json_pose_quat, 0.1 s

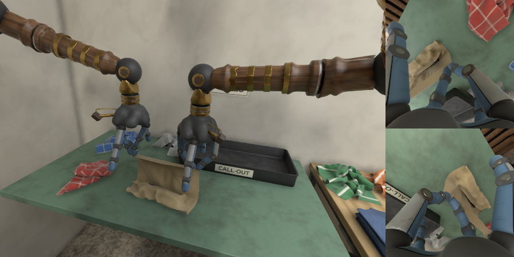R 499 -81 139, 0 1 -100, -1 100 1, 0, tips 0 -11 176, 116 0 177, 0 9 175, -116 0 177. L 518 162 139, 0 0 -100, 0 100 0, 0, tips 0 10 181, 126 0 173, 2 -3 181, -116 0 177. Base. Camera -42 -196 485, 90 22 -36, 26 -96 6
{"right": {"position": [0.499, -0.081, 0.139], "rotation": [0.000, -0.003, 1.000, 0.004], "gripper": 0.000, "thumb": [0.000, -0.011, 0.176], "index": [0.116, 0.000, 0.177], "middle": [0.000, 0.009, 0.175], "ring": [-0.116, 0.000, 0.177]}, "left": {"position": [0.518, 0.162, 0.139], "rotation": [0.001, 0.002, -1.000, 0.001], "gripper": 0.000, "thumb": [0.000, 0.010, 0.181], "index": [0.126, 0.000, 0.173], "middle": [0.002, -0.003, 0.181], "ring": [-0.116, 0.000, 0.177]}, "base": [0.000, 0.000, 0.000]}

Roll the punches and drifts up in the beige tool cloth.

{"right": {"position": [0.496, -0.081, 0.138], "rotation": [0.000, -0.003, 1.000, 0.003], "thumb": [0.000, -0.006, 0.173], "index": [0.116, 0.000, 0.176], "middle": [0.000, 0.002, 0.171]}, "left": {"position": [0.515, 0.163, 0.138], "rotation": [0.001, 0.002, -1.000, 0.000], "thumb": [0.000, -0.006, 0.172], "index": [0.129, 0.000, 0.170], "middle": [0.000, 0.015, 0.170]}}
